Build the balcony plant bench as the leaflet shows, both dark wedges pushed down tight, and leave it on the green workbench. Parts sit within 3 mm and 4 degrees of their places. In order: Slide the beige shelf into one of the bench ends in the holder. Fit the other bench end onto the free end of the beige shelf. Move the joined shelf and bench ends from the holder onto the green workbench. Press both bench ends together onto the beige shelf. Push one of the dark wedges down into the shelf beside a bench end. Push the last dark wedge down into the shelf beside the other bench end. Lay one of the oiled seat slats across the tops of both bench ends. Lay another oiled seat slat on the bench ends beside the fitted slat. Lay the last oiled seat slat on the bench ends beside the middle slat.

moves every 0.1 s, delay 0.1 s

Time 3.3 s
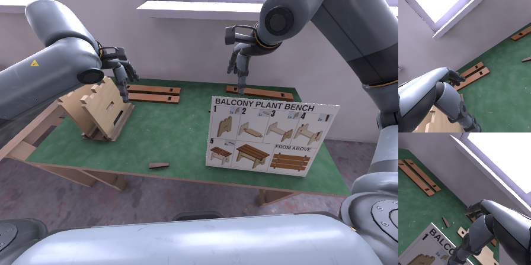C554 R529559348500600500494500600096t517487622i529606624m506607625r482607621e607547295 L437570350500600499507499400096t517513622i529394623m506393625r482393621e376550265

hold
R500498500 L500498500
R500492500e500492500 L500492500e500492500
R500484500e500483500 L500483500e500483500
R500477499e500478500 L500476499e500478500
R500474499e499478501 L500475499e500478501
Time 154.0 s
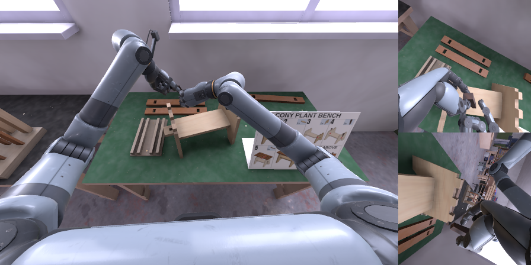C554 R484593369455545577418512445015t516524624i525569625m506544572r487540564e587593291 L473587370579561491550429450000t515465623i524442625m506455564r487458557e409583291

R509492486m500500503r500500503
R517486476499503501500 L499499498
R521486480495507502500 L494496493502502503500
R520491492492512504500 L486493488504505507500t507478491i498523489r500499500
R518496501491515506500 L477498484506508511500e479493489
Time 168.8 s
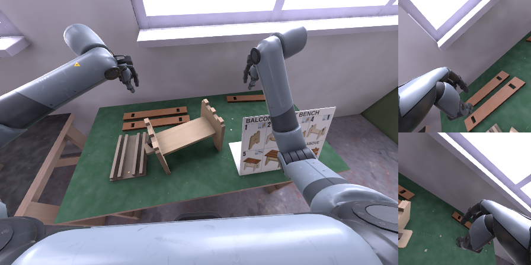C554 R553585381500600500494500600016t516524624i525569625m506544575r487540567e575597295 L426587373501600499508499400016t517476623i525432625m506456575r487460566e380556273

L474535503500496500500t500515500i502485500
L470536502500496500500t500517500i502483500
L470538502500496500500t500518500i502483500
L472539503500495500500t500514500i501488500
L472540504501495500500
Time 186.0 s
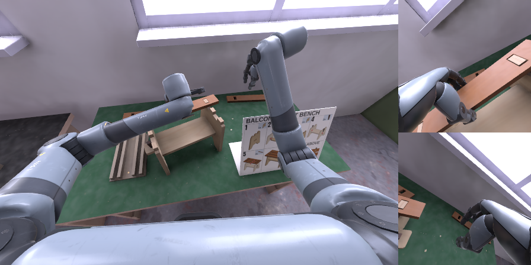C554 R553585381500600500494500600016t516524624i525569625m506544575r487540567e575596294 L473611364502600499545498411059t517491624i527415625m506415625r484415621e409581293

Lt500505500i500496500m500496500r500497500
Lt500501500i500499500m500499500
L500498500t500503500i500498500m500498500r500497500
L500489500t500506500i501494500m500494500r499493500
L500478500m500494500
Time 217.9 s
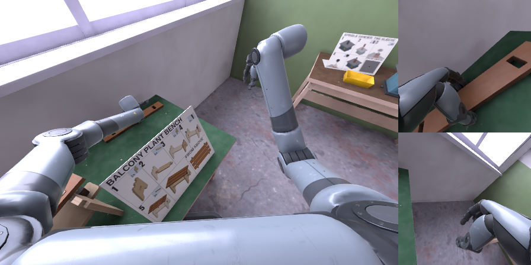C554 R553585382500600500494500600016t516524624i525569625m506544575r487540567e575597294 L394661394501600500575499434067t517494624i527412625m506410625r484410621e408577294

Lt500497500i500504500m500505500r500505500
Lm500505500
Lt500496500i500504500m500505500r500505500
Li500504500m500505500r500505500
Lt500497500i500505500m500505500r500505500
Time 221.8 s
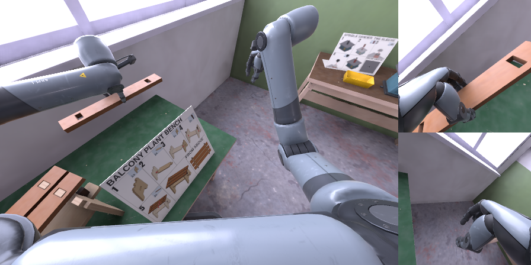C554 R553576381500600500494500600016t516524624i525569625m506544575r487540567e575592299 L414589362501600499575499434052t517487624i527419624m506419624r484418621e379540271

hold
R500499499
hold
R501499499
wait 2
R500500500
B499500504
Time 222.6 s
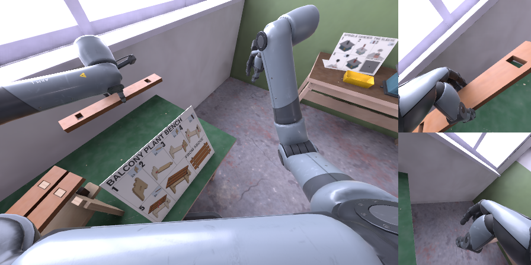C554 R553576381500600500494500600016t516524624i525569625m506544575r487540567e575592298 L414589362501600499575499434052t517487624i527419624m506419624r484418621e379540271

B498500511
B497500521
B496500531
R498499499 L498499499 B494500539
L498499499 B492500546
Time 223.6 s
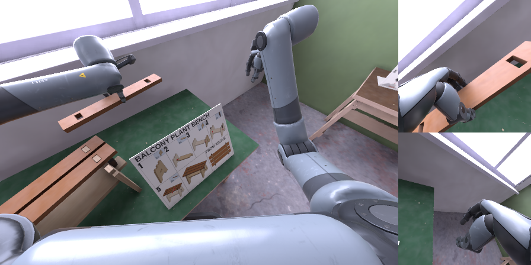C554 R553576381499600500494500600016t516524624i525569625m506544575r487540567e572592300 L413589362501600499575499434052t517487624i527419624m506419624r484418621e378540266

B488499578
L500498498 B487499581
B487499582
R500500499 B487499583
B487499583
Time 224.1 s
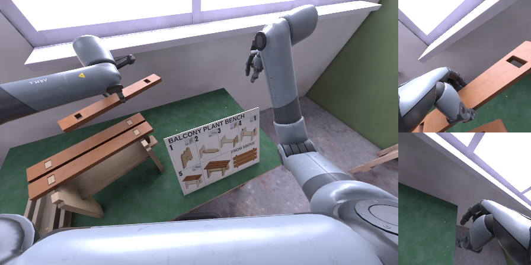C554 R553576381500600500494500600016t516524624i525569625m506544575r487540567e572592300 L413589362501600499575499434052t517487624i527419624m506419624r484418621e378539265

B487499582
B487499581
R501499499 B487499578
B488499574
B489499569
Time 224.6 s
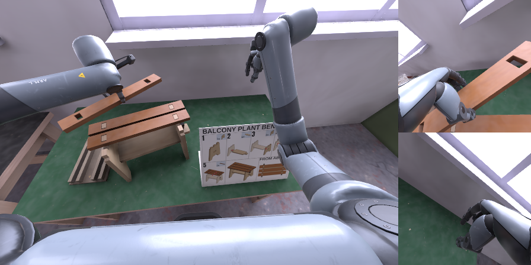C554 R553576381500600500494500600016t516524624i525569625m506544575r487540567e573592300 L413589362501600499575499434052t517487624i527419624m506419624r484418621e378539266

B490499565
B490499559
L501499500 B491499552
R502500499 B493499545
L502498500 B494499538
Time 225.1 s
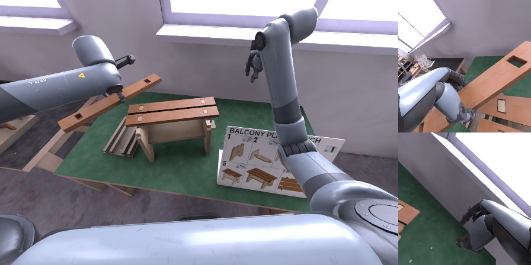C554 R553576381500600500494500600016t516524624i525569625m506544575r487540567e574592300 L413589362501600500575499434052t517487624i527419624m506419624r484418621e379540268

B495499529
R502500500 L502499501 B497500521
B499500512
R502500500 L502499501
hold
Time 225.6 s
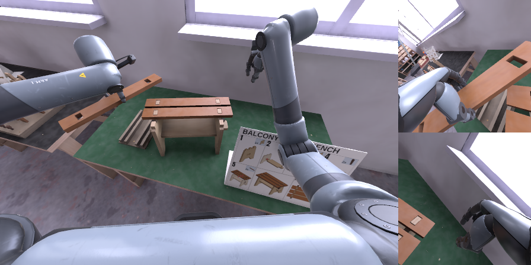C554 R553576381500600500494500600016t516524624i525569625m506544575r487540567e575592299 L414589362501600500575499434052t517487624i527419624m506419624r484418621e379540271

hold
hold
hold
hold
hold
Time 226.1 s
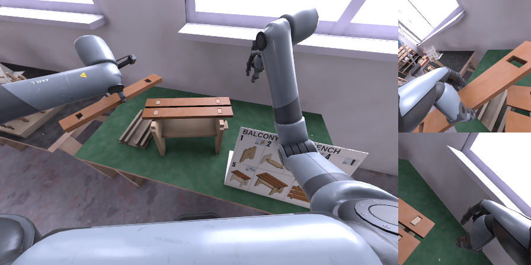C554 R553576381500600500494500600016t516524624i525569625m506544575r487540567e575592299 L414589362501600499575499434052t517487624i527419624m506419624r484418621e379540271

L503499499500501500500
L517500495501505501500
L532502491502510501500
L544504488502513501500
L549504487502515501500
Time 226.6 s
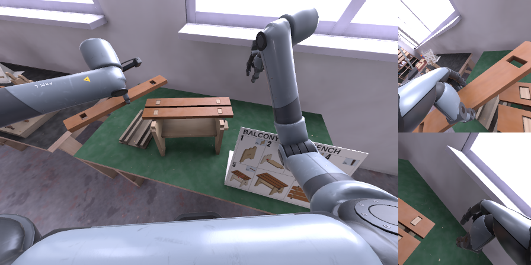C554 R553576381500600500494500600016t516524624i525569625m506544575r487540567e575592299 L423590360500600501568501427052t517487624i527419624m506419624r484418621e380541272

L551505487502516501500
L551505487502516501500e509507515
L551505487502516501500e510507517
L552504486503516501500e512507519
L550505486503516501500e514509520
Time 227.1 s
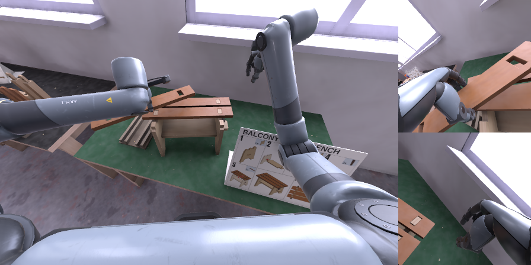C554 R553576381500600500494500600016t516524624i525569625m506544575r487540567e575592299 L451593353498600506544506410052t517487624i527419624m506419624r484418621e385546281

L550504487502516501500e517509521
L551505486502516501500e520510522
L550505487502516501500e522509522
L546505488502515500500e521508519
L541507488502513500500e519508516
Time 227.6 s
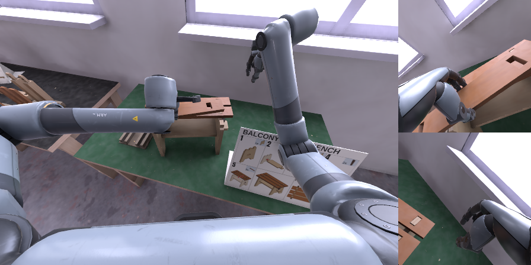C554 R553576381500600500494500600016t516524624i525569625m506544575r487540567e575592299 L478596347499599511515511402052t517487624i527419624m506419624r484418621e396551293

L526513492502509500500
L512518496501504500500
L503513499
L500504500
hold
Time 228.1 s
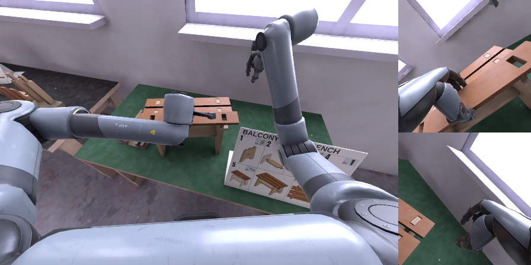C554 R553576381500600500494500600016t516524624i525569625m506544575r487540567e575592298 L488603344499599513504513401052t517487624i527419624m506419624r484418621e400555295

L500499499
hold
hold
hold
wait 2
L499498499
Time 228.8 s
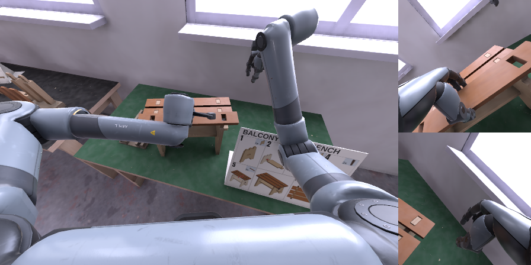C554 R553576381500600500494500600016t516524624i525569625m506544575r487540567e575592298 L488603344500599513504513401052t517487624i527419624m506419624r484418621e399555295

hold
hold
hold
L498503499
L496507498
L496507498
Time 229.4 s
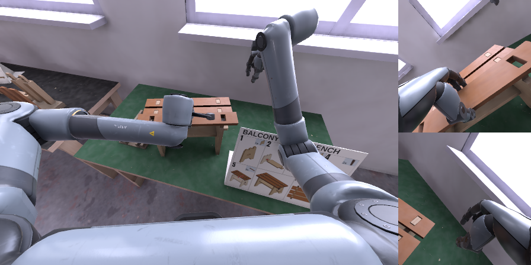C554 R553576381500600500494500600016t516524624i525569625m506544575r487540567e575592298 L487604344500599513504513401052t517487624i527419624m506419624r484418621e398556294

L498505498
L500504499
L501505500
L501506500
L500508499t501476496i500513499m500508499r500503500
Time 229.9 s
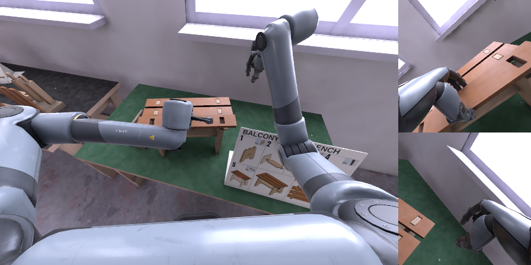C554 R553576381500600500494500600016t516524624i525569625m506544575r487540567e575592298 L487608344500599513504513401052t517487624i527419624m506419624r484418621e398558294

Lt500492500i500504500m500503500r500501500
L499502500t500501500i500499500m500499500r500499500
Lt500501500i500499500m500499500r500499500
L499500499t500501500i500498500m500498500r500498500
Lt500502500i500498500m500498500r500497500
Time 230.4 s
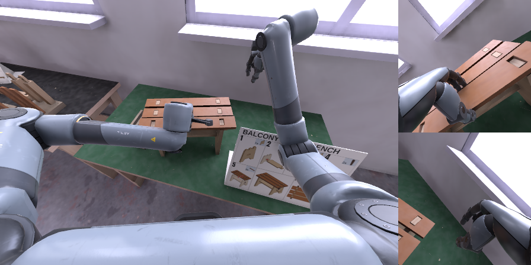C554 R553576381500600500494500600016t516524624i525569625m506544575r487540567e575592298 L486609344500599513504513401057t517490624i527417625m506416624r484417621e398558294

Lt500506500i500495500m500495500r500495500
Lt500507500i501493500m500493500r499494500
Lt500504500i500496500m500496500r500497500
Lm500499500
L500499501
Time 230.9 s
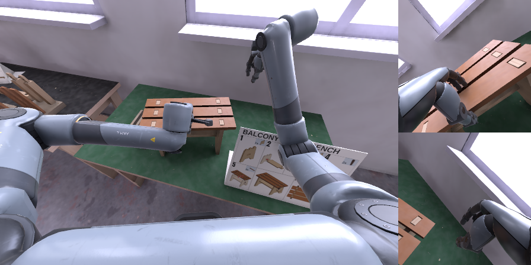C554 R553576381500600500494500600016t516524624i525569625m506544575r487540567e575592299 L486609343500599513504513401069t517496624i527411625m506410624r484411621e398558294

L500492499
L501486495
L503489489e500492502
L504498485e502497502
L503504489
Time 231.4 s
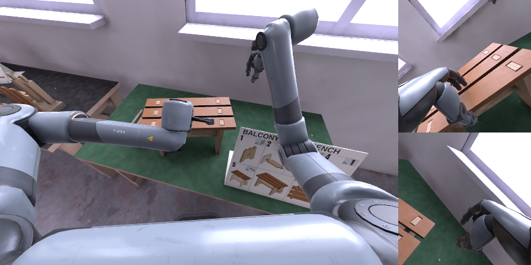C554 R553576381500600500494500600016t516524624i525569625m506544575r487540567e575592299 L487605340500599513505513401069t517496624i527411625m506411624r484411621e398556294

L502508494
L500510498
L500509500
L500506500
L500500499t500503500i500497500m500497500r500497500
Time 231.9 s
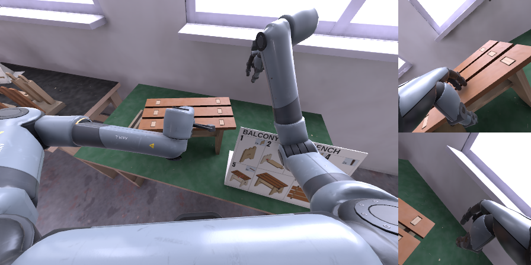C554 R553576381500600500494500600016t516524624i525569625m506544575r487540567e575592299 L488609338500599513504513401069t517496624i527411625m506411624r484411621e399559294

L500491499
L500480501m500497500r500497500
L499468503t500507500i501494500m500493500r499493500
L496461506499500500500t500503500i500497500m500497500r500497500e496479500
L484466512t500507500i501493500m500493500r499493500e486477491
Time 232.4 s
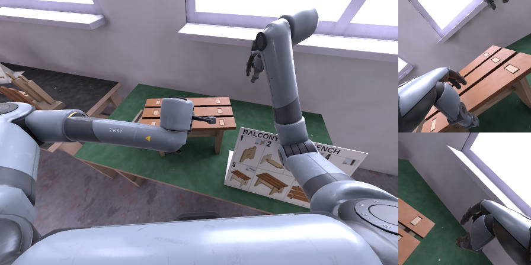C554 R553576381500600500494500600016t516524624i525569625m506544575r487540567e575592299 L487597339500599512505512401082t517503624i528404625m506404624r483404621e398553294

L470476519498500500500t500509498i501491499m500490500r499493500e478480482
L461487523497499500500t500509498i501492499m500490500r499490500e475485476
L457493524497499500500i500495499
L456495524498499500500
L457495524498499500500
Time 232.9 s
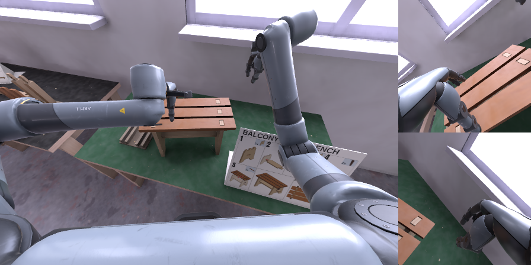C554 R553577381500600500494500600016t516524624i525569625m506544575r487540567e575593298 L467590351500600508505508400096t517513622i529394623m506393625r482393621e386545282

L457495524497499500500
L457495524
L456495524498499500500
L456495524497499500500
L458496523497499500500
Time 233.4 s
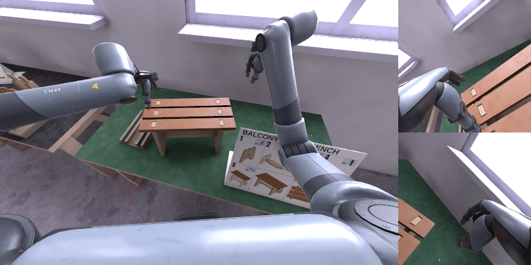C554 R553577381500600500494500600016t516524624i525569625m506544575r487540567e575593298 L443588364500600502507502400096t517513622i529394623m506393625r482393621e380541273

L460496522498499500500e498492494
L467496518
L475496514499499500500
L486498507
L496499502500500500500
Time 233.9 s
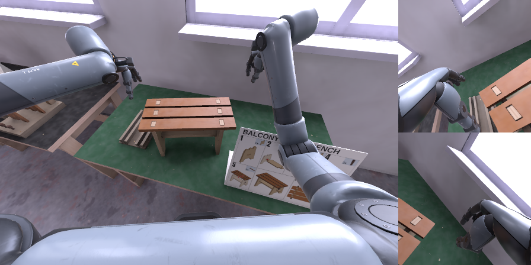C554 R553576381500600500494500600016t516524624i525569625m506544575r487540567e575592299 L428585372501600499508499400096t517513622i529394623m506393625r482393621e380538271

L499500500
hold
hold
hold
hold
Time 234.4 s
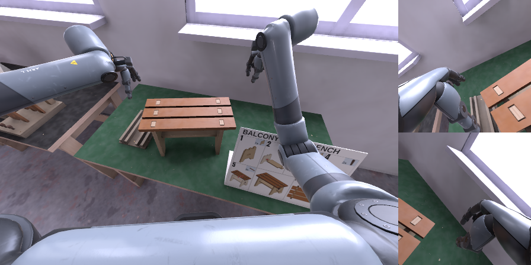C554 R553576381500600500494500600016t516524624i525569625m506544575r487540567e575592299 L427585372500600499508499400096t517513622i529394623m506393625r482393621e379538271

hold
hold
hold
hold
hold
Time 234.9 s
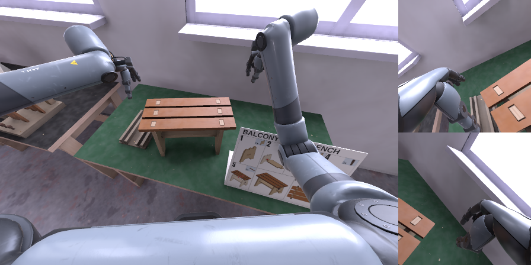C554 R553576381500600500494500600016t516524624i525569625m506544575r487540567e575592299 L427585372500600499508499400096t517513622i529394623m506393625r482393621e379538271

done
